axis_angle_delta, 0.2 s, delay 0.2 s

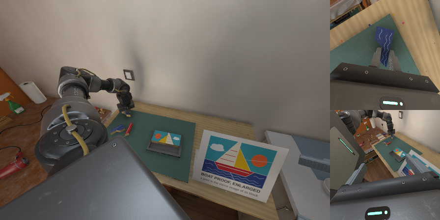R 324 -59 1398, -9 91 -41, 100 9 0, 110. L 362 759 993, 8 37 -93, 97 -22 -1, 22. Base. Camera 108 62 1630, 51 54 -67, 73 -69 0

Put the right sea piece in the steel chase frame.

right position: -0.1 -0.1 0.0
left position: 0.4 -8.2 3.9; rotation: -0.11 0.15 -0.98 25.1; gripper: 0.0
base: 0.0 0.0 0.0
